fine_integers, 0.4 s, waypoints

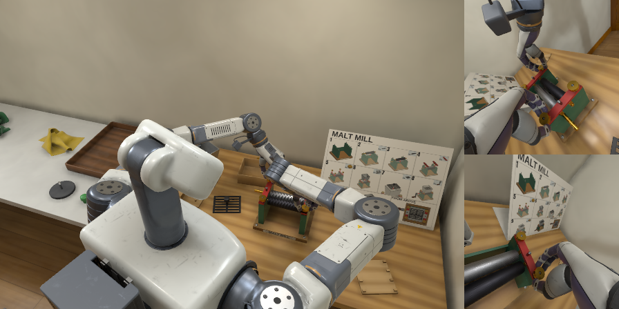R 585 -39 876, 0 0 -100, 77 -64 0, 21, tips 15 29 125, 24 65 125, 6 65 126, -10 43 56, -22 42 51. L 639 133 877, 0 0 -100, -1 100 0, 21, tips 15 -29 124, 24 -65 126, 6 -65 126, -10 -43 56, -22 -42 51. Base. Camera -201 -365 1780, 61 49 -63, 60 -80 -3
58495,-3921,87622,28389,13409,-29,2138,1542,2873,12467,2421,6515,12548,626,6508,12563,-1046,4305,5581,-2195,4167,5111,63936,13320,87686,-191,31405,6,2124,1512,-2876,12440,2439,-6505,12566,649,-6496,12607,-991,-4330,5565,-2183,-4183,5093,0,0,0

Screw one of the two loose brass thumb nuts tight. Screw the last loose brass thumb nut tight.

58458,-3983,87618,23085,21263,-36,3151,1542,2447,12476,2416,6970,12548,629,7018,12567,-994,4091,6001,-2162,3976,5630,63816,13367,87767,-9502,29955,4,3022,1501,-2462,12431,2355,-7059,12572,651,-7041,12518,-989,-4066,6035,-2137,-3973,5453,-1,9,4
